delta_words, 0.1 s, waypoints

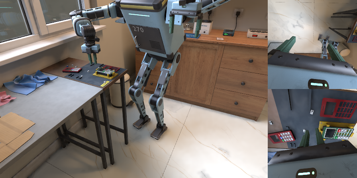R -289 459 1117, 1 100 0, 98 -1 -18, 22. L 214 194 791, 0 100 0, -76 0 65, 110. Base. Camera 1288, -1 52 85, 100 3 0

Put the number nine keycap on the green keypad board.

R left 61 down 3 away 32 cw 43 L right 0 tipaway 0 B500500500
